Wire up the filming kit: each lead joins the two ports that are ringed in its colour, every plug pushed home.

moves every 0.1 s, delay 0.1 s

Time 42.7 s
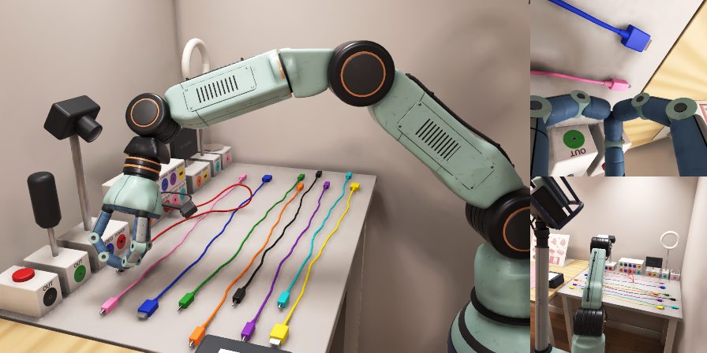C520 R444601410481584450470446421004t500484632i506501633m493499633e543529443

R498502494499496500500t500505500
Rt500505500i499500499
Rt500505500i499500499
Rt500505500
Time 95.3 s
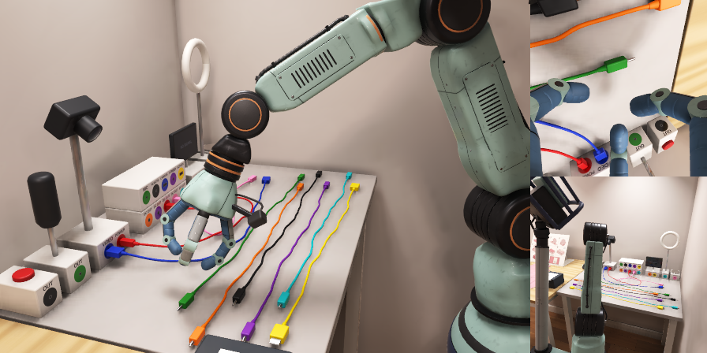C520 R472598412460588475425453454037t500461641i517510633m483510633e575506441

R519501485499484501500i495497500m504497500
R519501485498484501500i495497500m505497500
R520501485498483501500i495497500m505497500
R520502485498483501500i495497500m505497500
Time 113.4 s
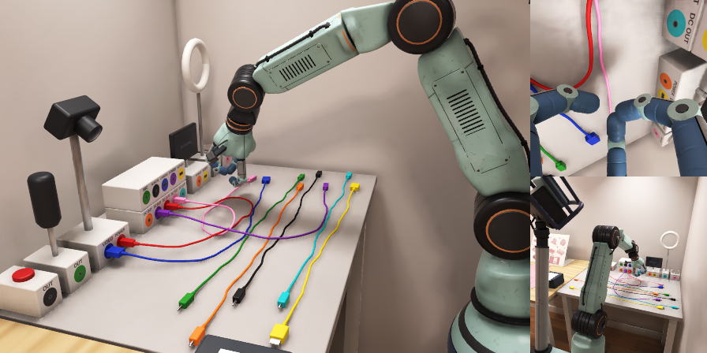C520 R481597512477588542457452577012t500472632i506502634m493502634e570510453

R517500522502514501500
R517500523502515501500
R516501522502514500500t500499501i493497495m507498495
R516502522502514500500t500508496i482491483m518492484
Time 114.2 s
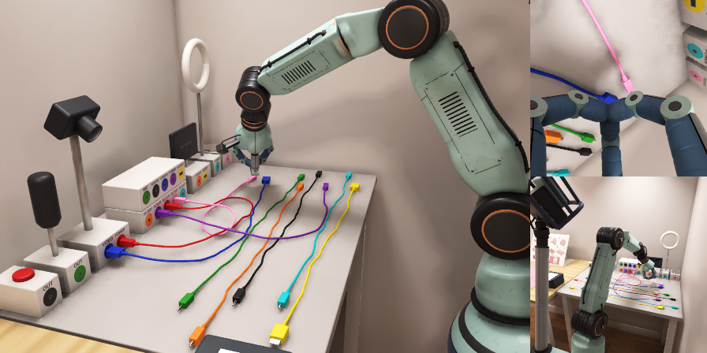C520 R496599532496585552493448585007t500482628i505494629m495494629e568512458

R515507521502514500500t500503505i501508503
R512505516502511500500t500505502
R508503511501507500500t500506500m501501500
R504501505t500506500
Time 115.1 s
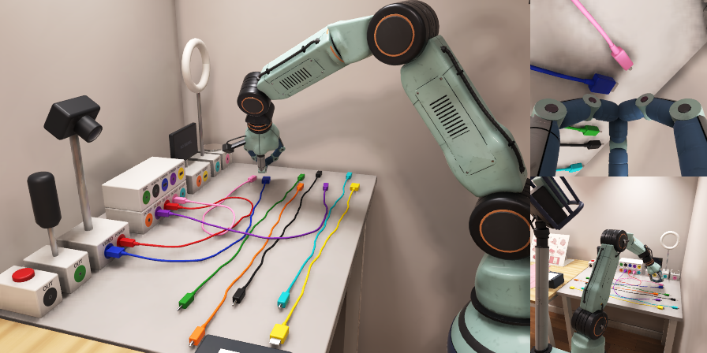C520 R503602541506584554509446584000t500492634i507504634m493504634e565515462

Ri509505508m490505508
Ri511507508m489507508
Ri508505506m492505506
hold
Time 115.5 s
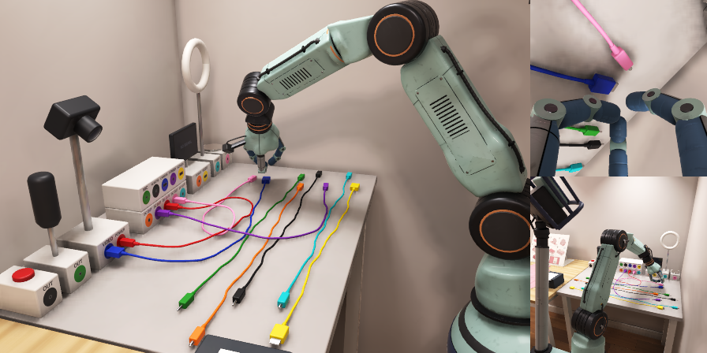C520 R503602541506584554509446584014t500493632i517509644m483509644e565515462

hold
hold
hold
hold
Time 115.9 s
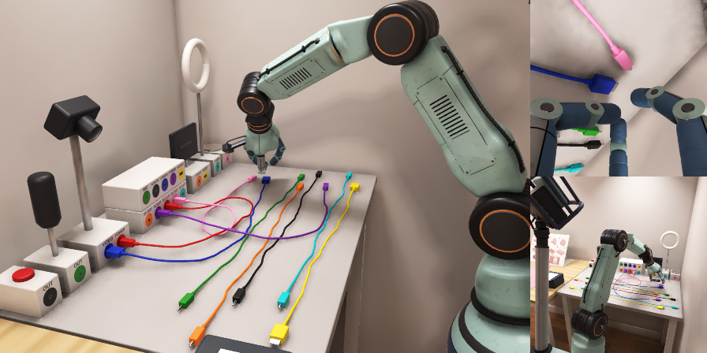C520 R503602541506584554509446584019t500493632i520511647m480511646e565515462

hold
R500507497500501500500
R500514494
R500520493
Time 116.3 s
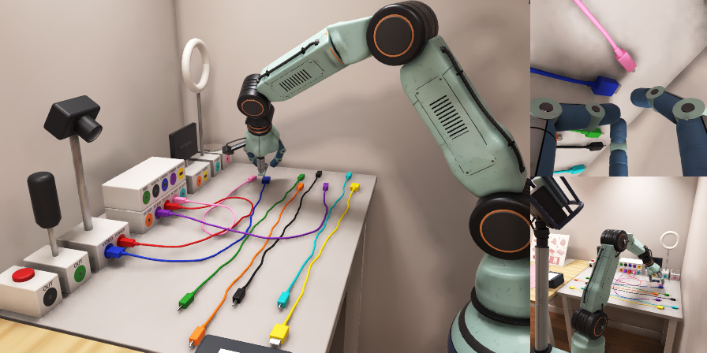C520 R503604540507584554510446584019t500493631i520511647m480511646e565515462

R500523494
R500518499
R501510502
R501504502
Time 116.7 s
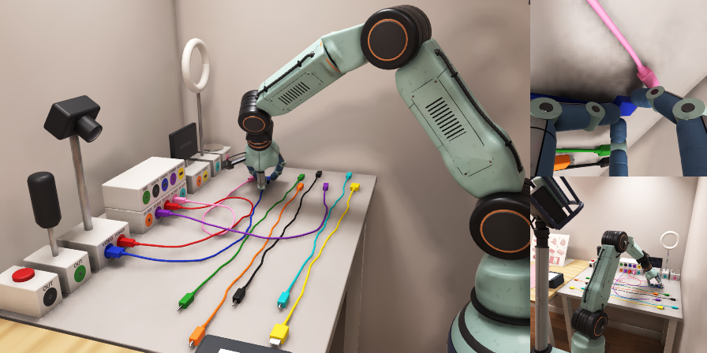C520 R503612539507584554510446583019t500493631i520511647m480511646e562517463

hold
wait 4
Ri491495500m509495500
Ri485491496m515492496
Ri484491495m516491495
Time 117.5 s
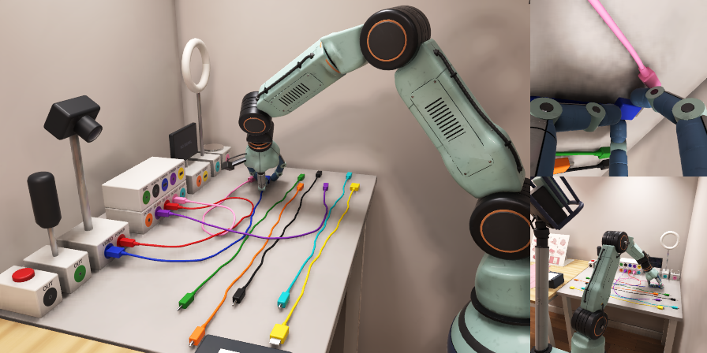C520 R503612539507584554510446584017t500494631i518510647m481511647e562517463

Ri481490491m518491492
Ri481492491m517494493
Ri481493491
Rm517496493
Ri482494491
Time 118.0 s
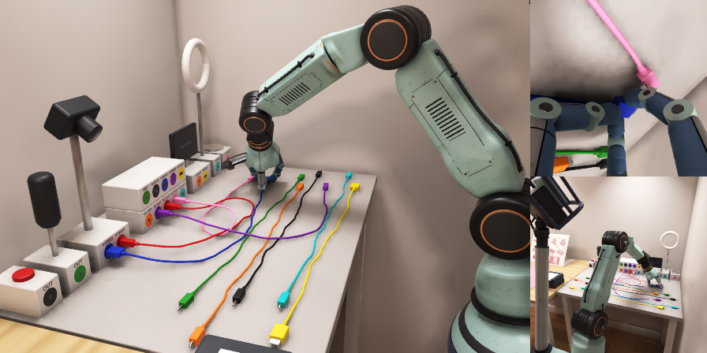C520 R503612539506584554510446583011t500493631i516506647m484506647e562517463

Rt500499501
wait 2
R500491497
R499481494500497500500
R494476488500492500500
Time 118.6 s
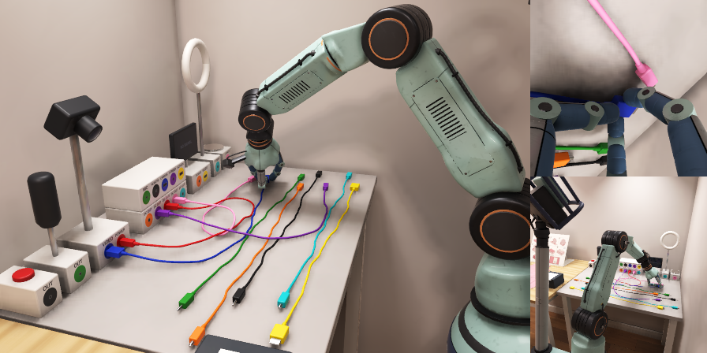C520 R503609538506584554510446583011t500492632i516505647m484505647e563516462

R490478482499487500500
R487484479499484500500
R485488478499482500500
R485491478499482500500
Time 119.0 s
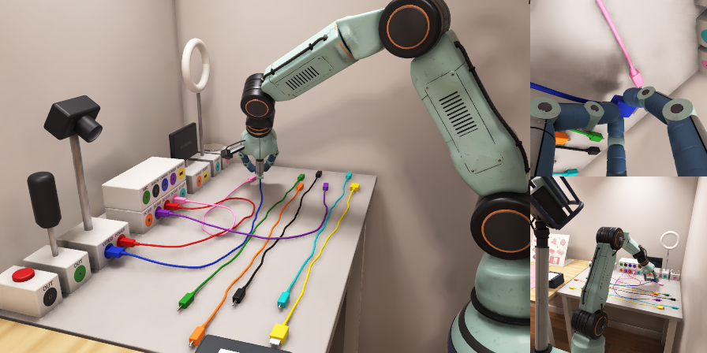C520 R498601531495584553493446584012t500492632i516505647m484505647e569511457

R485491477499481499500
R485492478498481499500
R484493478498482500500
R484495478499482500500
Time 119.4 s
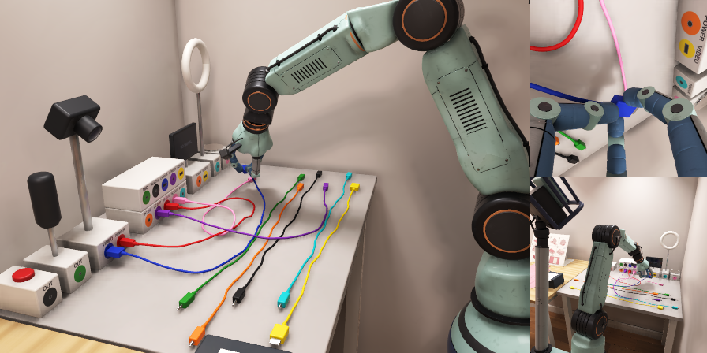C520 R491597521482585549469448580012t500492632i516505647m484505647e573508454

R484495477499482500500
R485496477499482500500
R484496478499482499500
R484496478499482499500
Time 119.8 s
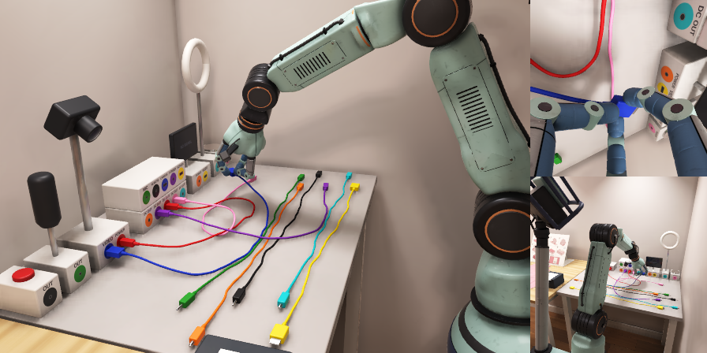C520 R484595510470586541448449569012t500492632i516505647m484505647e575507451

R484496477498481500500
R484494477498481500500
R484494478499482499500
R484494478499482499500
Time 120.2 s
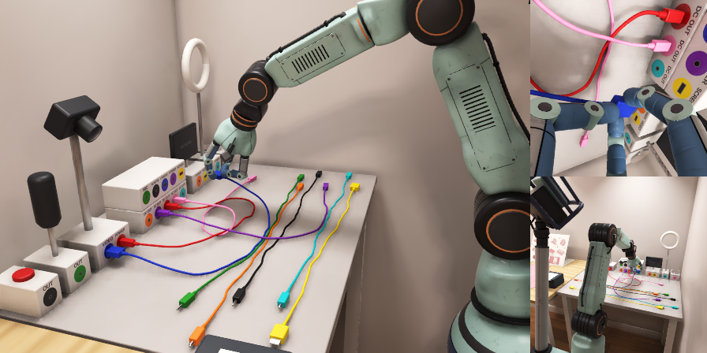C520 R477593500461587530431450553012t500492632i516505647m484505647e576506450

R483495479499482499500
R475495481499483499500
R467496484500484500500
R470499490500489500500
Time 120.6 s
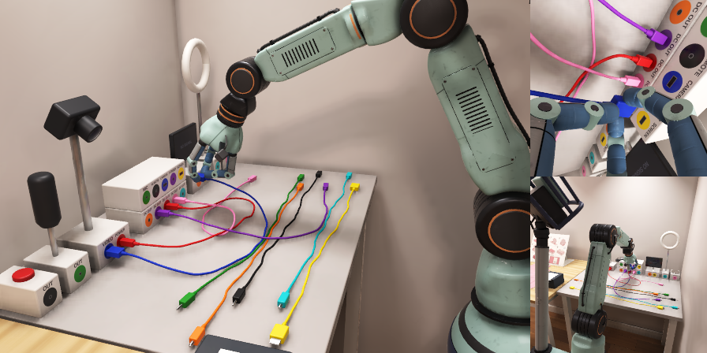C520 R467591491456588519419452534012t500492632i516505647m484505647e574507451

R477499495500494500500
R488499498
hold
R500500500
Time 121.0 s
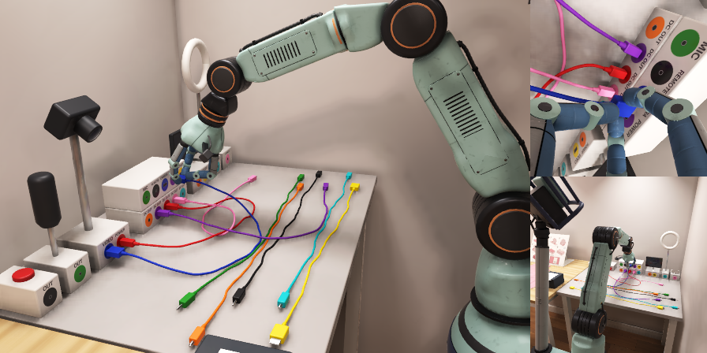C520 R459590489455588515416452527012t500492632i516505647m484505647e567511452

hold
hold
R498503499499500499500
R497505498499501497500
R495507497499501496500
